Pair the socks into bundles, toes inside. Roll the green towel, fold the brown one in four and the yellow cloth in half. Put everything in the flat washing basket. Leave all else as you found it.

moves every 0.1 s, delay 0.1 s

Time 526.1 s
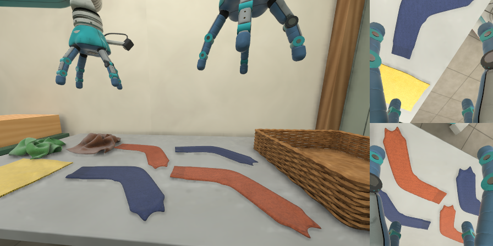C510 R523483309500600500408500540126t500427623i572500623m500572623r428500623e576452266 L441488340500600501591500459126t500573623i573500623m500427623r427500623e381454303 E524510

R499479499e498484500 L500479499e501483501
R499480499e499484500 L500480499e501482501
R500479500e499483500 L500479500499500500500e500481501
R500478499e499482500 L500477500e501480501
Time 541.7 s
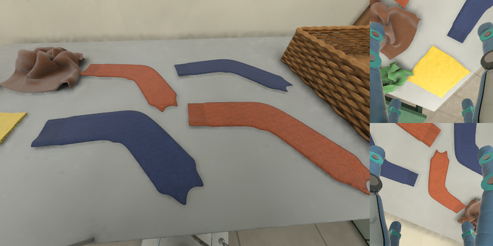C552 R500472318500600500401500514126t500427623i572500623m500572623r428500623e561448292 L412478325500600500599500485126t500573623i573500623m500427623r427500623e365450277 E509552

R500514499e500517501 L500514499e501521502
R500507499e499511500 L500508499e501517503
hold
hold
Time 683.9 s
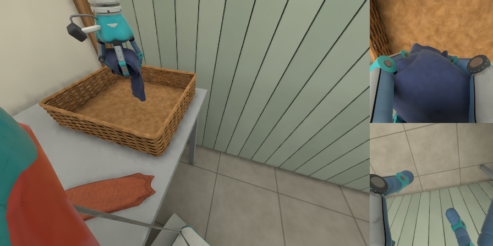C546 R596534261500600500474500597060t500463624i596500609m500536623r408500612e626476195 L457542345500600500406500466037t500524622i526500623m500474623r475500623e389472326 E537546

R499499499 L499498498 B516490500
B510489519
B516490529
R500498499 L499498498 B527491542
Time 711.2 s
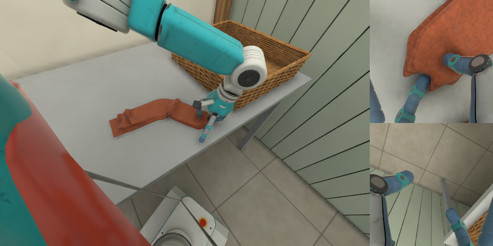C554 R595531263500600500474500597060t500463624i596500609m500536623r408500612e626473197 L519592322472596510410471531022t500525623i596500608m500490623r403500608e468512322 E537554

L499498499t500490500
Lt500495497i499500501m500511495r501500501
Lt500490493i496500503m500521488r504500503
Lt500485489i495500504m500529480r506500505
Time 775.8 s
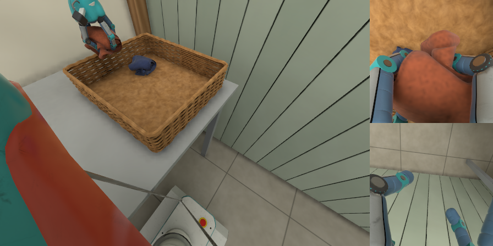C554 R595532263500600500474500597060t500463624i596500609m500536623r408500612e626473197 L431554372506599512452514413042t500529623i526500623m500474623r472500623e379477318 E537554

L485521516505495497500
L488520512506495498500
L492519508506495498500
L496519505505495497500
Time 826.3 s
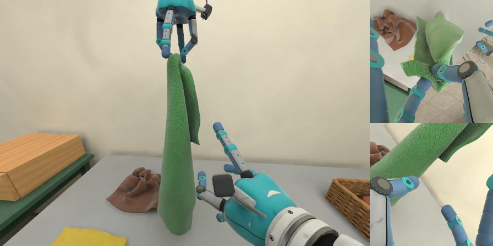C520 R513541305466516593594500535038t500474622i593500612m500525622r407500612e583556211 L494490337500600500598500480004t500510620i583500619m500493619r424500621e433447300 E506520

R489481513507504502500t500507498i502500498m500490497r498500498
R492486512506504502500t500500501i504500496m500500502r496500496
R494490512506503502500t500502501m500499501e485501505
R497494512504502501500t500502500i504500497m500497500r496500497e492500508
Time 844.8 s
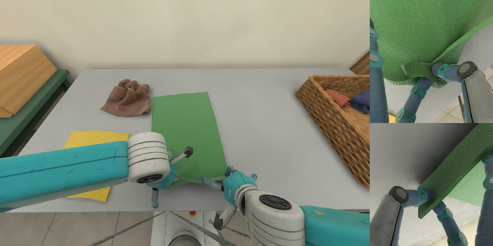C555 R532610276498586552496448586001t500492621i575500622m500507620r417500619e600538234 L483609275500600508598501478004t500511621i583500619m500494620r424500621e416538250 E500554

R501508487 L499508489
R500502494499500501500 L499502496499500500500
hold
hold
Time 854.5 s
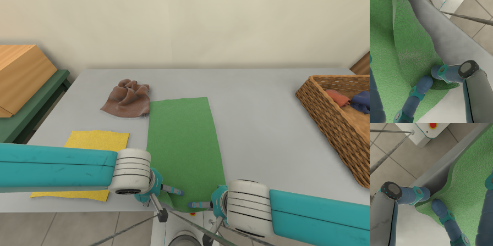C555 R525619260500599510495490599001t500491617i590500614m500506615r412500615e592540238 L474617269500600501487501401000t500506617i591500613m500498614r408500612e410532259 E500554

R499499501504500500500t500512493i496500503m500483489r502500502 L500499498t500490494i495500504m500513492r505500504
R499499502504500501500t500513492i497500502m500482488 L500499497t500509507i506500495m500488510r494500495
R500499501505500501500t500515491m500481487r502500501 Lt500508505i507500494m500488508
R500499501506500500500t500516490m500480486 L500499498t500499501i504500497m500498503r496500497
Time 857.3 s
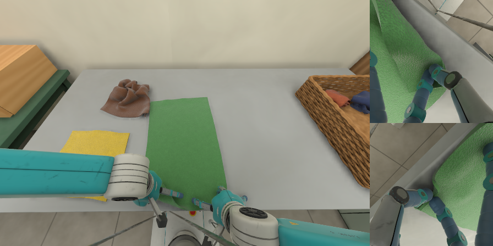C555 R525618263498594534496466594000t500493621i578500621m500506619r419500620e592541232 L474616268500600503487503401000t500506626i592500612m500498626r405500609e409532258 E500554

R500498500497498499500t500515490m500480485 L500499499t500481488i502500498m500521484r503500503
R500496499495495499500t500514490m500481486r498500499 L499495499t500490493i502500498m500510492r499500499
R500495499494494499500t500511493i503500498m500486490r494500496e503497513 L499493500t500506498i503500497m500491499r497500497e497497505
R500495499493494499500t500501499i511500494m500498499r489500492 L499491501t500502498m500499497
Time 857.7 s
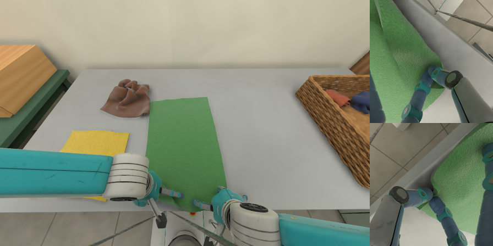C555 R525617262498596528490472596000t500492621i577500622m500506620r418500620e593540235 L474615267500600503487503401000t500506624i594500610m500496625r407500611e408532259 E500554

R499495499493494499500t500493502i515500491m500508503r486500489 L499490501t500507499m500491498r498500498
R498495499494494499500t500492502m500510504r487500490 L499490500t500501499i501500499m500498499r498500498
R499495499493495499500t500489502i508500494m500514504 L500490500t500509500m500490500r498500498
R499495499493495499500t500495501i506500495m500507502 L499490501500499500500t500503500m500496501r498500498
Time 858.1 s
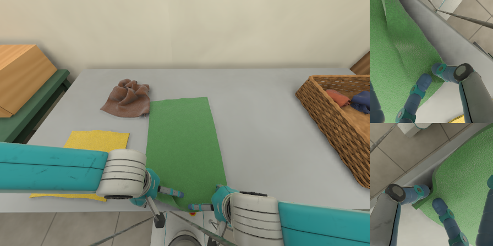C555 R525616262497598517482482597017t500484623i591500613m500515623r406500611e594539240 L473611268500600503487503401007t500511623i596500608m500490623r409500613e407530260 E500554

R499496501494494499500t500496500i505500495m500505500 L497489502500498500500t500508500m500491500r498500498
R498497503495494499500r499500499 L495489503500496500500t500502500m500496500
R498498503495495498500i502500498m500502500 L494490504499495500500t500507500m500492500
R498499503495495498500t500499500m500502500 L493490504499495500500t500503500m500496500r496500497
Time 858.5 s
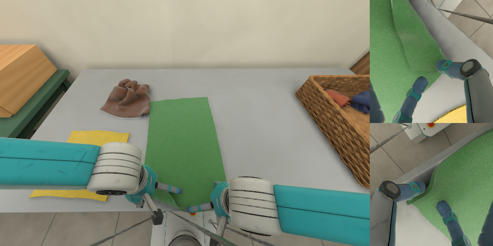C555 R524615262498600509473491596025t500480623i596500609m500519623r404500609e593538244 L472607269500600502492502400021t500517623i596500608m500483623r410500614e404529261 E500554

R498499503495494498500t500499500 L493489504500495500500t500507500m500493500
R499498503494494498500t500498500m500502500 L494489504500495500500t500503500m500497500
R499498503494494498500t500499500 L494490504499495500500t500506500m500494500r497500497
R498499503495495498500t500499500 L493490504499495500500t500503500m500496500r497500497
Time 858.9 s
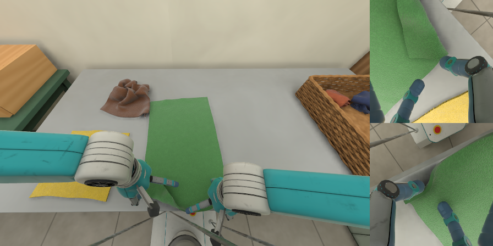C555 R524614263500600502466499594028t500479623i596500608m500521623r404500609e591537248 L469603271500600502498502400032t500523623i596500608m500478623r407500611e401528261 E500554

R498499503495495498500t500499500m500501500 L494489504500495500500t500506500m500494500r497500497
R498499502495494498500m500501500 L493489505500495500500t500503500m500496500
R498498503495494499500t500499500m500501500 L494490504499495500500t500505500m500494500
R498499503495494499500 L494490504499495500500t500504500
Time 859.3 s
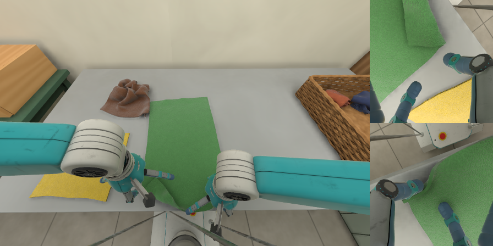C555 R523614264503600494457506590031t500478623i596500608m500522623r404500608e588536252 L466599273500600501506501400043t500528623i596500608m500472623r407500611e398526261 E500554

R499502502497494499500 L496493502
R501505500499495499500
R501506500500495500500
R501507500500494500500e497498505
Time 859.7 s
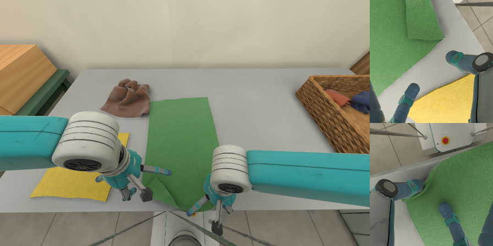C555 R523616265505599491450510586031t500478623i596500608m500522623r404500608e586536254 L465597274500600500509500400050t500532623i596500608m500468623r407500611e396525261 E500554

R501504496 L500499500
R501502492501499500500
R502501489m500502501
R502501488501500501500
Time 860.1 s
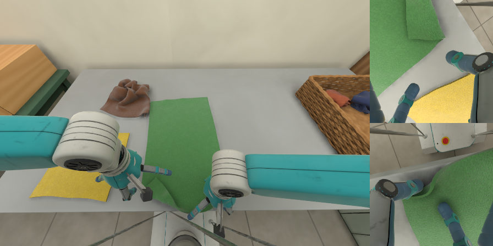C555 R523617264505600493446509584030t500478623i596500608m500521622r404500608e585535255 L465597274500600500509500400050t500532623i596500608m500468623r407500611e396525261 E500554

R502501488m500503502
R502501489m500503502
R502501488500500500500m500503502
R502502488501500501500
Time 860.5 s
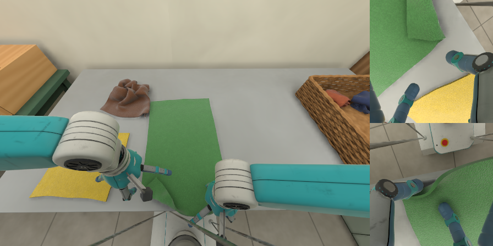C555 R523617259504600494446507584031t500478623i596500608m500522623r404500608e588536252 L465597274500600500509500400050t500532623i596500608m500468623r407500611e396525261 E500554

R502503489504500502500m500503502
R502504489508500504500
R503504489510500506500
R503504489510500507500
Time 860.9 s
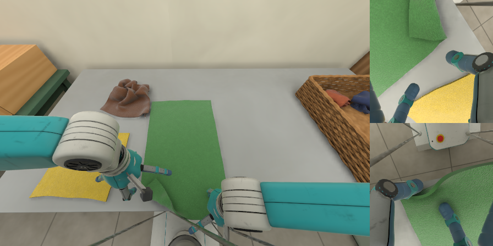C555 R523618257499600503446497584032t500478623i596500608m500523623r404500608e590537249 L465597274500600500509500400050t500532623i596500608m500468623r407500611e396525261 E500554

R502505489510500506500
R502505489509500506500
R502504492505500504500m500499500
Rm500497500
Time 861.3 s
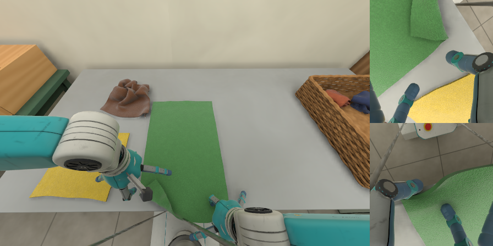C555 R524619254489598517447479582037t500477623i596500608m500528624r404500608e596538241 L465597274500600500509500400050t500532623i596500608m500468623r407500611e396525261 E500554

R501502497m500495499
Rm500494499
Rm500493499
R501502497500500500500t500499500
R502503497504500502500m500493498
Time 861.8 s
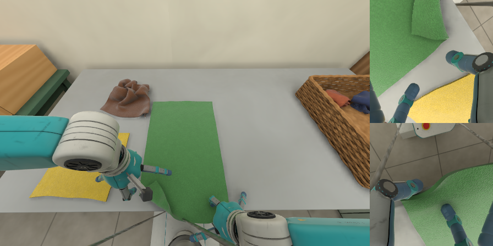C555 R523619253488598518447478582036t500477623i596500608m500526624r404500608e597538240 L465597274500600500509500400050t500532623i596500608m500468623r407500611e396525261 E500554

R502504497508501505500t500498500
R502505497510501506500t500499500
R503505497511500507500t500499500m500496499
R503505497512500507500e506500483
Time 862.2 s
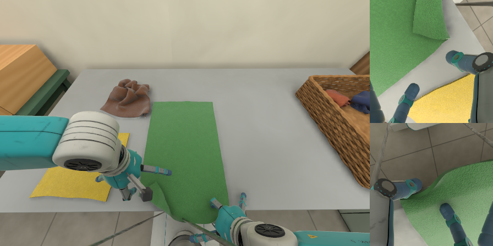C555 R523620253482594529450466579035t500476623i596500608m500524623r404500608e599538235 L465597274500600500509500400050t500532623i596500608m500468623r407500611e396525261 E500554

R502504497512500507500t500499500m500497499
R502504497511500507500t500499500m500497499
R502504497511500507500t500501500
R501502498507500505500t500505498i498500502m500492497r502500501
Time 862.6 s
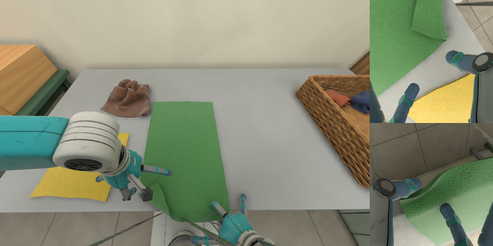C555 R524622253471584546455445571037t500475623i596500608m500526623r404500608e601538225 L465597274500600500509500400050t500532623i596500608m500468623r407500611e396525261 E500554

R500499500t500509497i496500503m500486495r504500503
Rt500514494i495500504m500478490r505500504
R500498502t500517491i495500504m500473485r505500504
R500499501t500516491i495500504m500473483r505500504
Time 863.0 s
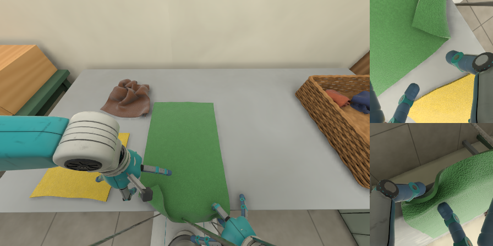C555 R523621253468581550457441568016t500487619i592500612m500516619r408500612e601538225 L465597274500600500509500400050t500532623i596500608m500468623r407500611e396525261 E500554

R500499500t500511494i495500504m500478487r505500504
R500499501t500510495i494500504r506500504
R499498502t500511494i494500504m500480488r506500504
R499498502t500513493i494500504m500479487r506500504
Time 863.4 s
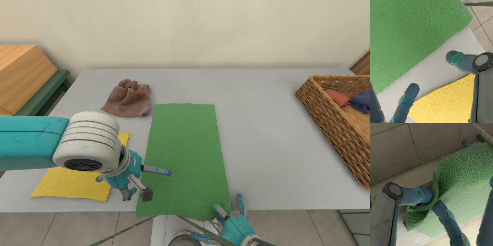C555 R523621254468581549456441568004t500491617i587500615m500508617r412500615e601538225 L465597274500600500509500400050t500532623i596500608m500468623r407500611e396525261 E500554

R499498503t500515492i494500503m500478486r506500503
R499498503499500499500i494500503m500479486r506500503
R499498503t500516491r505500503
R499498503499501499500i496500502m500478485r506500503
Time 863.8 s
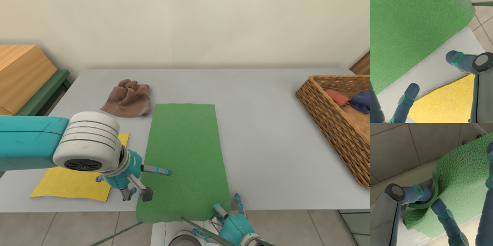C555 R523620254469582549456442568004t500490620i579500620m500507618r419500619e601538226 L465597274500600500509500400050t500532623i596500608m500468623r407500611e396525261 E500554

R499498504t500517489m500477483
R498497504499500500500t500518488m500475481r503500501
R498497505499500500500m500474480r502500501
hold
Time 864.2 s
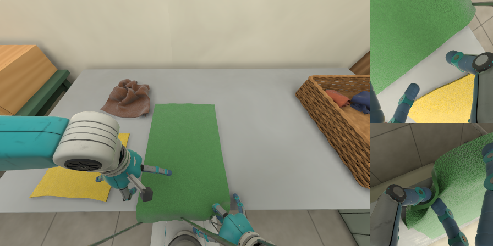C554 R522619255470583547455444570004t500491620i576500622m500508619r423500621e601538227 L465597274500600500509500400050t500532623i596500608m500468623r407500611e396525261 E500554

Rt500519487
Rm500474479
hold
hold
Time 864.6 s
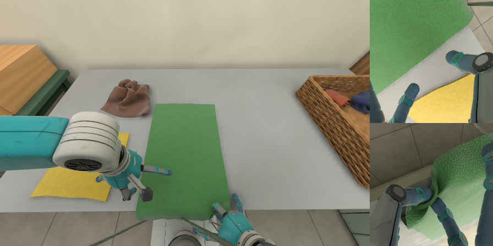C554 R522619255470583547455444570004t500490620i576500622m500507620r424500622e601538227 L465597274500600500509500400050t500532623i596500608m500468623r407500611e396525261 E500554

hold
hold
hold
hold
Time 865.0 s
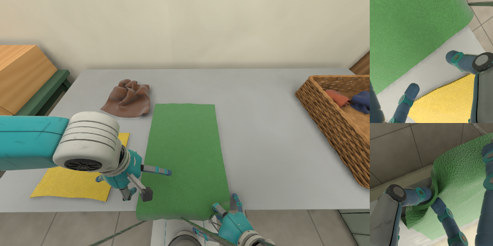C554 R522619255470583547455444570004t500490620i576500622m500507620r424500622e601538227 L465597274500600500509500400050t500532623i596500608m500468623r407500611e396525261 E500554

hold
hold
hold
hold
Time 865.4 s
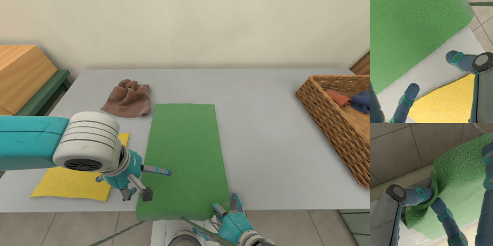C554 R522619255470583547455444570004t500490620i576500622m500507620r424500622e601538227 L465597274500600500509500400050t500532623i596500608m500468623r407500611e396525261 E500554

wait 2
L500499499501500500500
L500500494504504500500
L500501488508509500500e497501497
L501501484510511499500
L501502484510511499500
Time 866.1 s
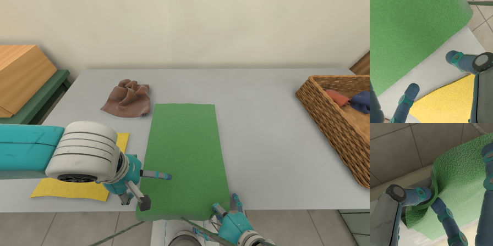C554 R522619255470583547455444570004t500490620i576500622m500507620r424500622e601538227 L465597271501600508501508400050t500532623i596500608m500468623r407500611e395526259 E500554

L501504485510510499500
L501505486510510499500
L501505486510511499500
L501506486510511500500
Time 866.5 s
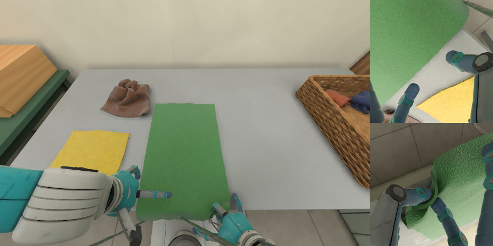C554 R522619255470583547455444570004t500490620i576500622m500507620r424500622e601538227 L465599264504597523486523404050t500532623i596500608m500468623r407500611e394528255 E500554

L501506487510511500500
L501507487510511499500
L500508487510511499500
L500509488510510499500e501504492
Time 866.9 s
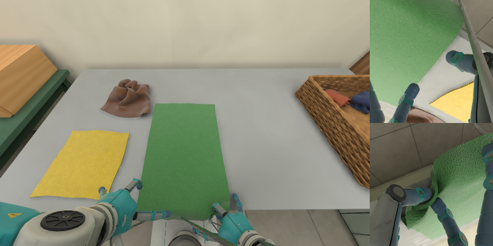C554 R522619255470583547455444570004t500490620i576500622m500507620r424500622e601538227 L466603259510593536471538412050t500532623i596500608m500468623r407500611e393530250 E500554

L501510488510509498500
L502512489511509498500
L502515488511509497500
L502518489511509497500
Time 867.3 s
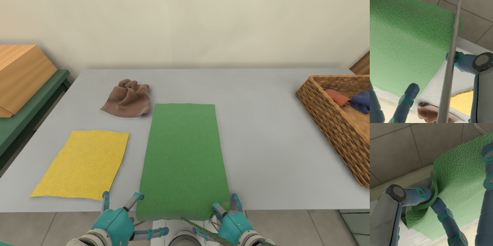C554 R522619255470583547455444570004t500490620i576500622m500507620r424500622e601538227 L467608254518585549460552424050t500532623i596500608m500468623r407500611e394532245 E500554

L502520489511509497500
L503522490511509497500
L503524490511509496500e513510487
L502523491511508497500e515510488
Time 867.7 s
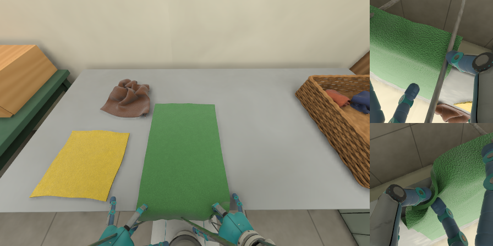C554 R522619255470583547455444570004t500490620i576500622m500507620r424500622e601538227 L468617250529575559454565440050t500532623i596500608m500468623r407500611e398536238 E500554

L501514495507505498500
L501504498
hold
hold
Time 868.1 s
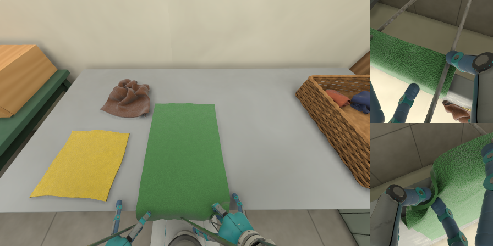C554 R522619255470583547455444570004t500490620i576500622m500507620r424500622e601538227 L469622248534569564452571448050t500532623i596500608m500468623r407500611e401538236 E500554

hold
hold
L499499501
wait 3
L501501501502502501500t500502500m500497500
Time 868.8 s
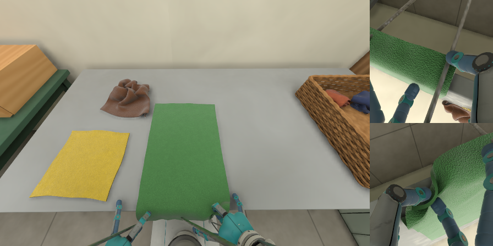C554 R522619255470583547455444570004t500490620i576500622m500507620r424500622e601538227 L469622248534569564452571448050t500532623i596500608m500468623r407500611e400538236 E500554

L503503501505503501500t500504500m500496500
L503504501506503501500t500504500m500495500
L503503501505503501500t500504500
L503503501505503501500t500504500m500496500
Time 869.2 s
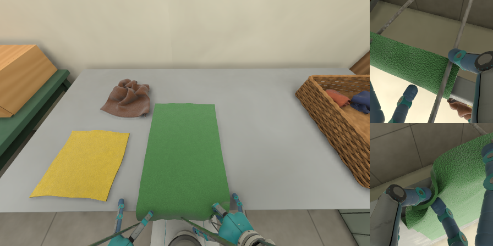C554 R522619255470583547455444570004t500490620i576500622m500507620r424500622e601538227 L470624249536565567449574456059t500536623i596500608m500464623r407500611e403539235 E500554

L503504500506503500500t500504500m500496500
L504504500506503500500t500504500m500495500
L503504502505503501500t500503500
L503502505
